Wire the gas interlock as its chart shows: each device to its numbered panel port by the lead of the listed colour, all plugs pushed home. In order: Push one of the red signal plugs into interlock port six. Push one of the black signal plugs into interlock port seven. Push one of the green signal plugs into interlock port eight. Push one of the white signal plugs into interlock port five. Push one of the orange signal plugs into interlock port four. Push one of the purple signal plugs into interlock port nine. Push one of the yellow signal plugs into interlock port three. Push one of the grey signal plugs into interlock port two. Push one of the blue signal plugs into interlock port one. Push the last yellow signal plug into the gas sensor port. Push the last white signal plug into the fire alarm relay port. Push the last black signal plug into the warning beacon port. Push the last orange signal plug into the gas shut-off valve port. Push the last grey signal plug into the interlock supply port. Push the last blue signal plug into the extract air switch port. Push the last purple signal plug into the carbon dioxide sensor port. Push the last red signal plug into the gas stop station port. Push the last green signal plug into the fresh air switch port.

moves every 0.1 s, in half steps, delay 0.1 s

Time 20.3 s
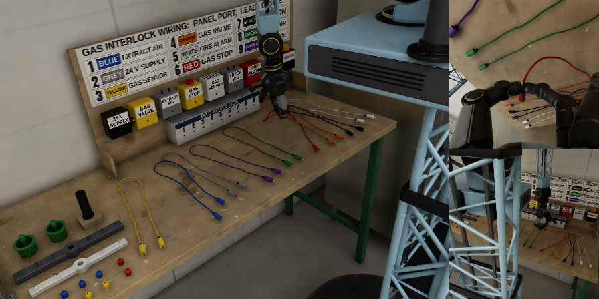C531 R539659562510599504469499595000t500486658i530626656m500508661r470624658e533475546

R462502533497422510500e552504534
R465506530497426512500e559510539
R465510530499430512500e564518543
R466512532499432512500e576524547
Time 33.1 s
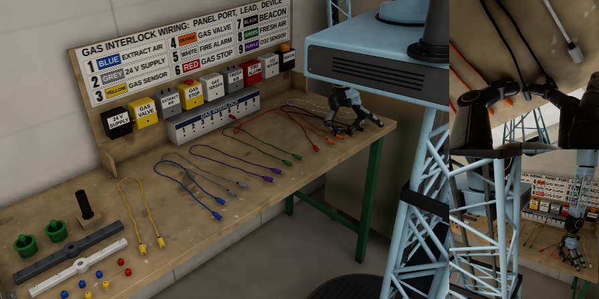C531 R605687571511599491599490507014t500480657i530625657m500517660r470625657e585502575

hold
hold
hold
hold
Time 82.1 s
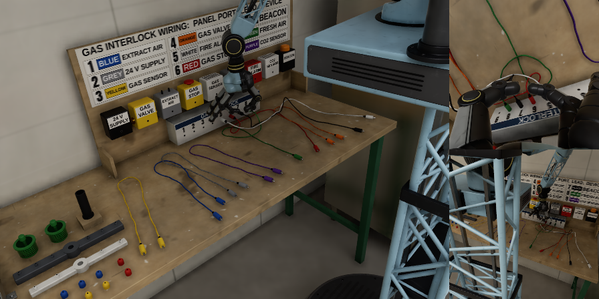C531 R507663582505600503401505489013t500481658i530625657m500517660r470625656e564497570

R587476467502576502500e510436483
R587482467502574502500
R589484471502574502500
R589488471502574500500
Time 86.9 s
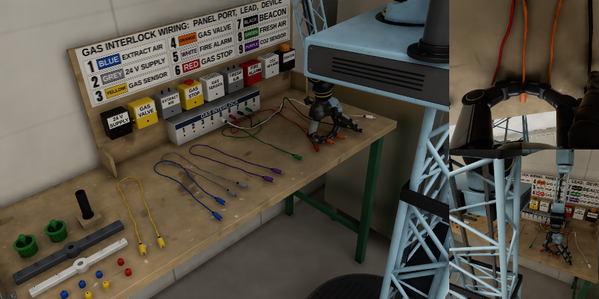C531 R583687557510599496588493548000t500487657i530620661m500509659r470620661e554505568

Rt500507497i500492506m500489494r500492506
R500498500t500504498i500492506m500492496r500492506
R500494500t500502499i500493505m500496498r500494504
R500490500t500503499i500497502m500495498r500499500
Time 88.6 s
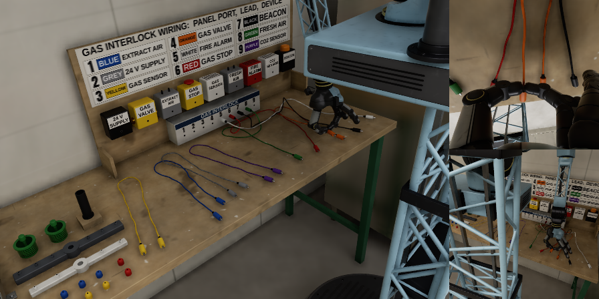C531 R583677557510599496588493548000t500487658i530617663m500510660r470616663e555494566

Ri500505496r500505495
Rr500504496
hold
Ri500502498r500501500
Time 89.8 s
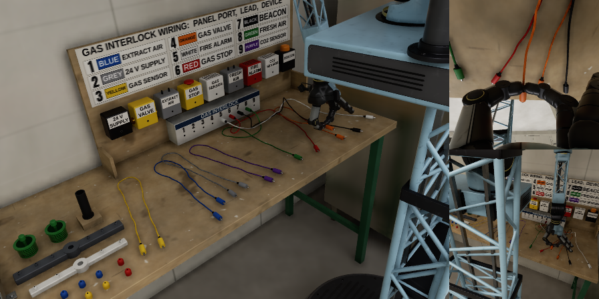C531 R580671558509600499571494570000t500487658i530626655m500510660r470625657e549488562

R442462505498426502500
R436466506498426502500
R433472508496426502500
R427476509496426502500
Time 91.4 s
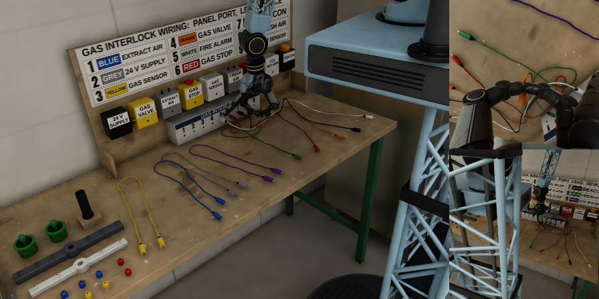C531 R519660565504600502405503532000t500487658i530626655m500509660r470625657e553481561

R424526519498426498500e503562522
R430528521500426498500e494564517
R436532522500428498500
R442532519500430498500
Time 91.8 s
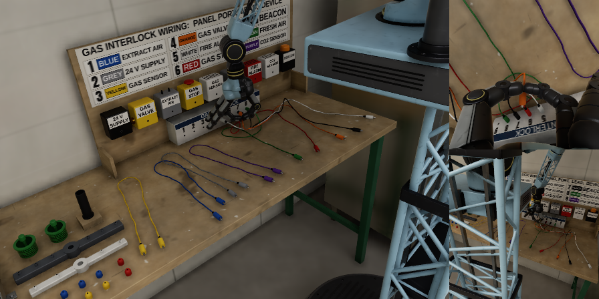C531 R503666569505600502403505478000t500487658i530626655m500509660r470625657e555494566

R450532520500436498500
R460536523500454500500
R469538524502476500500e493552505
R478530521502490500500e492542503
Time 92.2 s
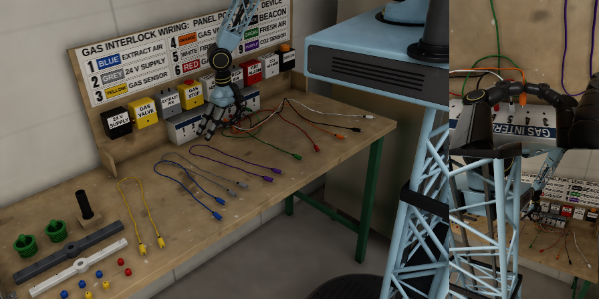C531 R492673574506600504422506438000t500487658i530626655m500509660r470625657e552506567

R486520516
R489512511
R493510507
R497506506
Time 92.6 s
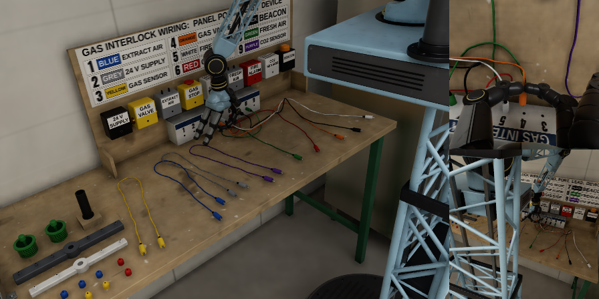C531 R488678577506600504425507435000t500487658i530626655m500509660r470625657e551514568

R498504504
R498502502
hold
hold
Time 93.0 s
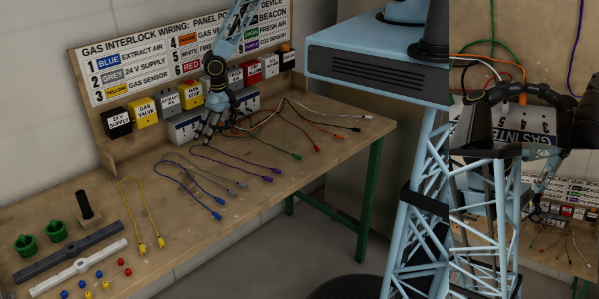C531 R488679578506600505424507435000t500487658i530626655m500509660r470625657e550515568

hold
R495500505
R487502510
R479506513
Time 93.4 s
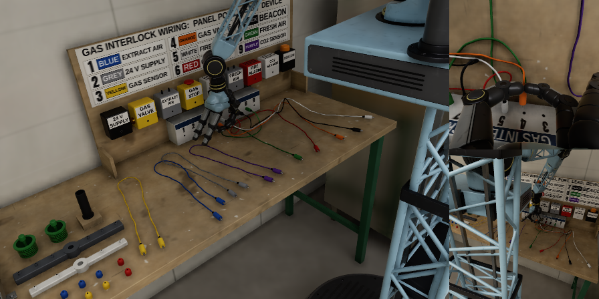C531 R487679579505600505424507435000t500487658i530626655m500509660r470625657e550515568

R478508515
R482506514
R488504514
R491504511
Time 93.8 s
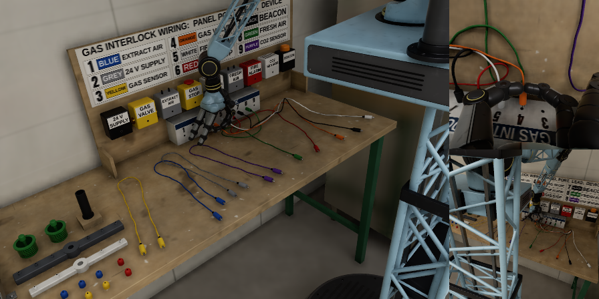C531 R483680582506600505424507435000t500487658i530626655m500509660r470625657e549519567

R495506507
R495506507
R497506504
R497502504
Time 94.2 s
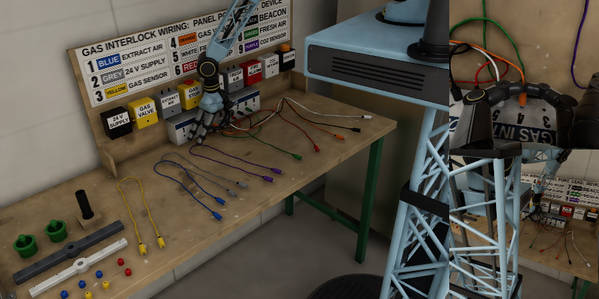C531 R481682584506600505424507435000t500487658i530626655m500509660r470625657e548521567

Rr500502498
R498498504
Rr500502498
Rr500502498
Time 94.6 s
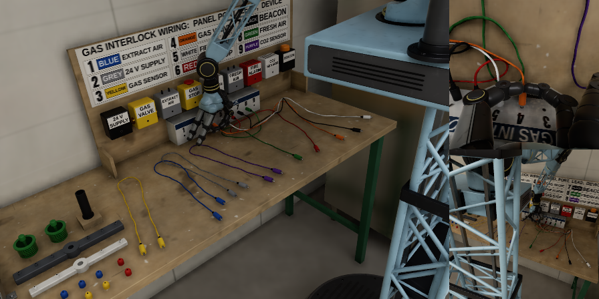C531 R481682584506600505424507435000t500487658i530626655m500509660r470626656e548521567

hold
hold
hold
R498494502
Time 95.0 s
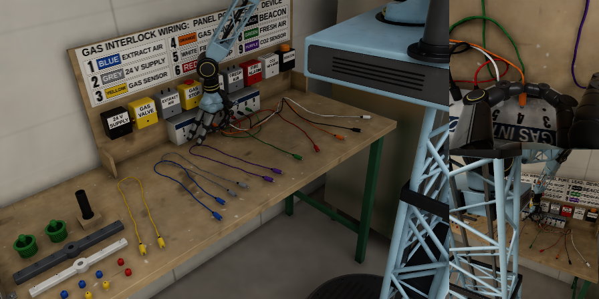C531 R481682584505600505424507435000t500487658i530626655m500509660r470626656e548521567

R496488500
R496484500
R496486500
R496490502
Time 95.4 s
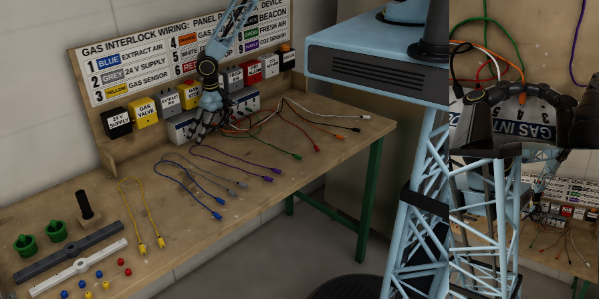C531 R481680584505600505424507435000t500487658i530626655m500509660r470626656e548520567

R495494507
R493496509e504510503
R489496511
R489496511
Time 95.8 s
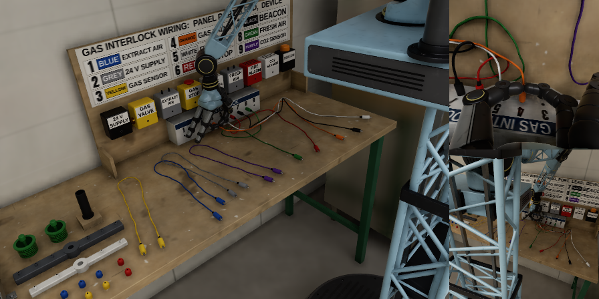C531 R480679584506600504424507435000t500486659i530626655m500509661r470626656e549520567

R490496513
Rr500504496
hold
hold
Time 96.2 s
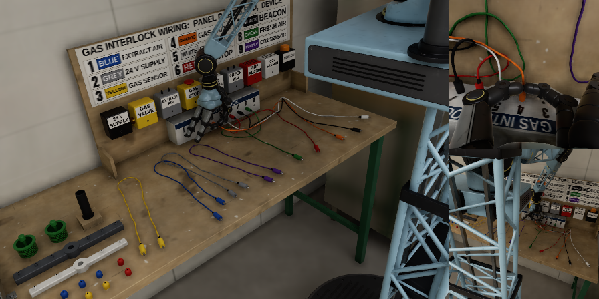C531 R480679585505600505425507434000t500486659i530626655m500509661r470628654e549520567

Rr500504496
Rr500504496
hold
hold
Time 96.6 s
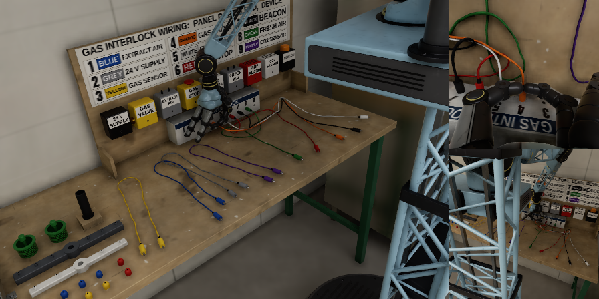C531 R480679585505600505425507434000t500486659i530626655m500509661r470630652e549520567

hold
hold
hold
hold
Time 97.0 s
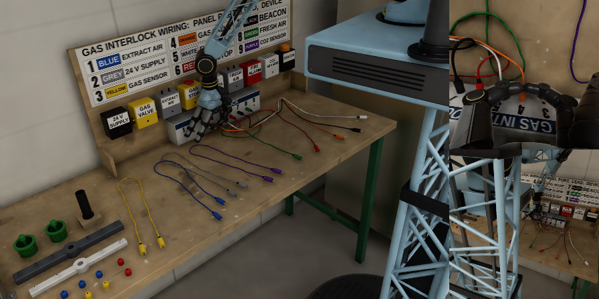C531 R480679585505600505425507434000t500486659i530626655m500509661r470630652e549520567

hold
hold
hold
hold
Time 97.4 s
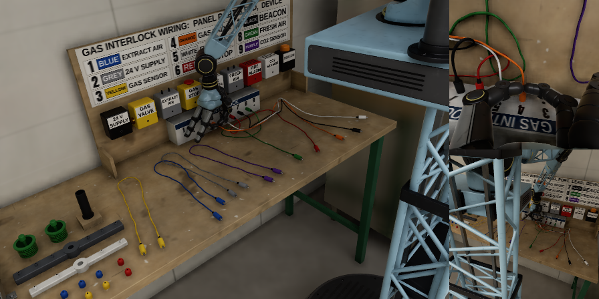C531 R480679585505600505425507434000t500486659i530626655m500509661r470630652e549520567

hold
hold
hold
hold
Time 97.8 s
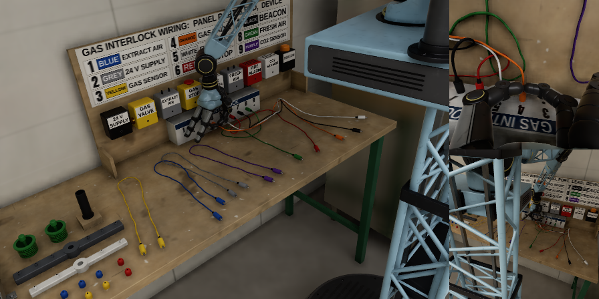C531 R480679585505600505425507434000t500486659i530626655m500509661r470630652e549520567

hold
R489498509
hold
R489498509r500498502
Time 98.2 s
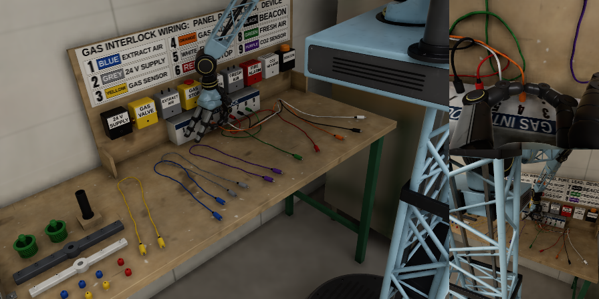C531 R480679585505600505425507434000t500486659i530626655m500509661r470630652e549521567

hold
Rr500499501
Rr500503497
Rr500504496
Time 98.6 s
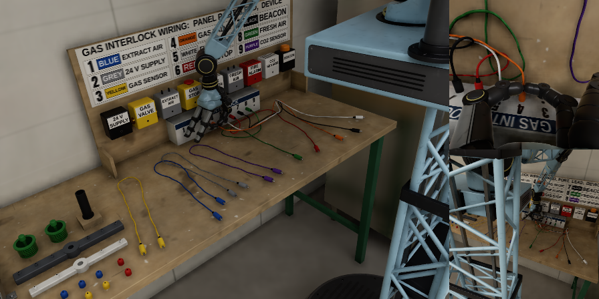C531 R479679585504600505425507434000t500486659i530626655m500509661r470628654e549521567

Rr500504496
hold
R491496509
hold
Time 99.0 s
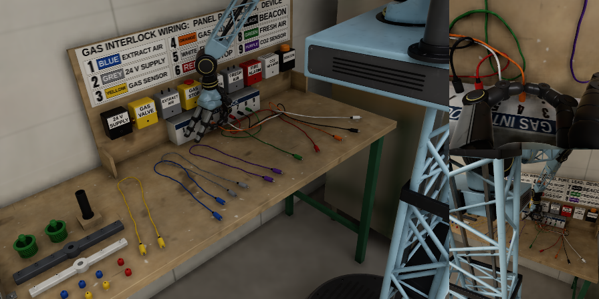C531 R480679585504600505425507434000t500486659i530626655m500509661r470630652e549521567

hold
hold
hold
hold
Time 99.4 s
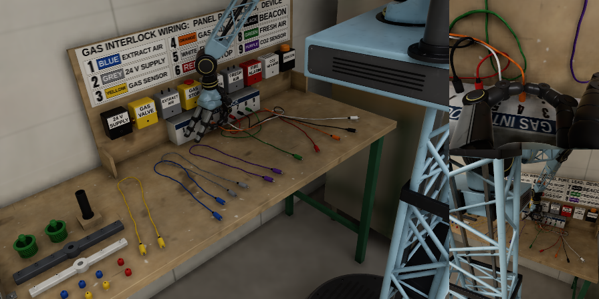C531 R480679585505600505425507434000t500486659i530626655m500509661r470630652e549521567

R496498502
R500498498
R502498498r500498502
hold
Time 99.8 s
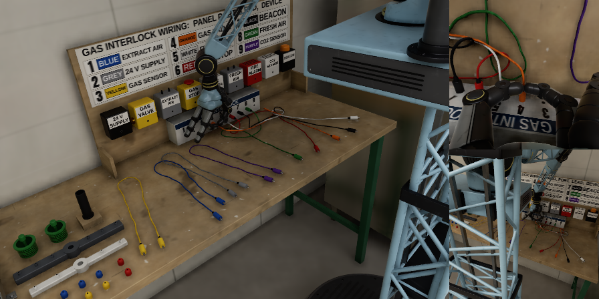C531 R480679585505600505425507434000t500486659i530626655m500509661r470630652e549520567

Rr500498502
Rr500501498
R500500500t500503498m500496498r500502498
R502500502t500501499i500501500m500499499r500501499
Rt500499500i500501500m500501500r500501499
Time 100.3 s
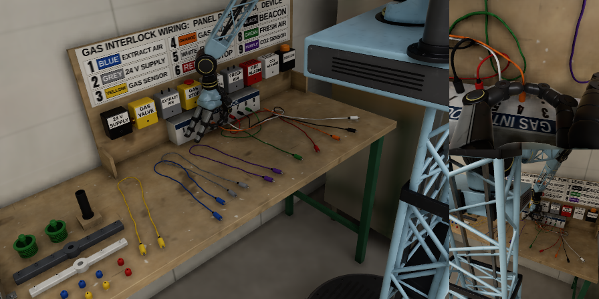C531 R480679585505600505425507434000t500486659i530626655m500509661r470627654e549520567

hold
R498498498t500498500m500501500
Rt500498500i500499501m500502500r500499501
Rt500496500m500504500
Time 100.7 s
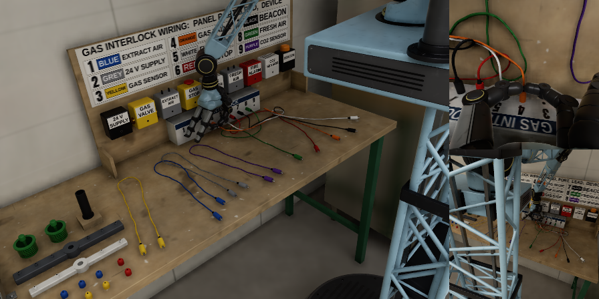C531 R480679585505600505425507435001t500486659i530627655m500510661r470628654e549520567

Rt500494500m500507500
Rt500496500i500499501r500498502
Rr500498502
Rt500500499i500499501
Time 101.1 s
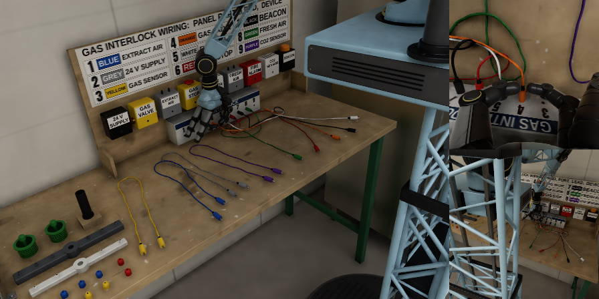C531 R480679585505600505425507435011t500481659i530626656m500516661r470627655e549520567

Ri500499501r500499501
hold
Rr500500499
hold
hold
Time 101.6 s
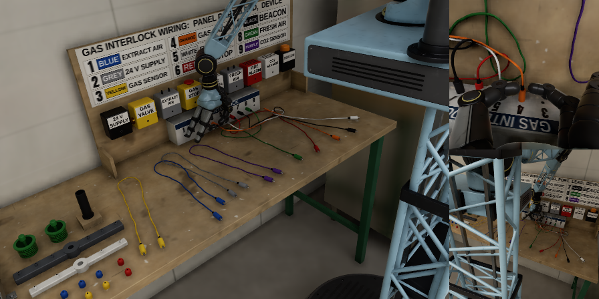C531 R480679585505600505425507434013t500481658i530625657m500517661r470625657e549520567

R502498500r500501499
R507484491
R514468480500504500500
R522454467500518500500r500504496
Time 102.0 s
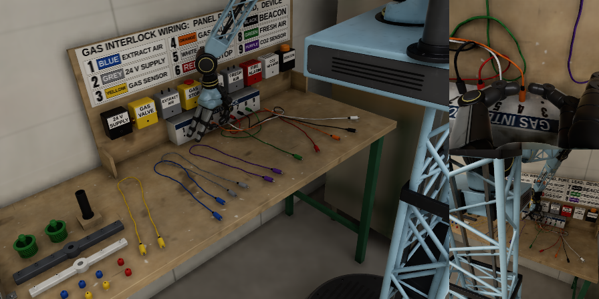C531 R481677584505600505424507435013t500481658i530625657m500517661r470622660e549518567

R527450454498534502500
R529450444498554502500r500504496e483414478
R535454437498568502500r500503497e463408464
R534458429500574502500e441402445
